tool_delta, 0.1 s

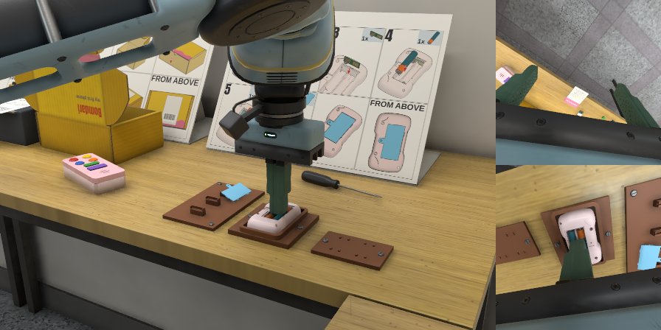R 39 308 685, 0 100 1, -86 0 51, 0. L -509 72 697, 0 100 0, -100 0 10, 110. Camera 1145, 0 34 94, 100 1 0

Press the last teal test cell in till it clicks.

R501498510500501500501 L499499500500500500500
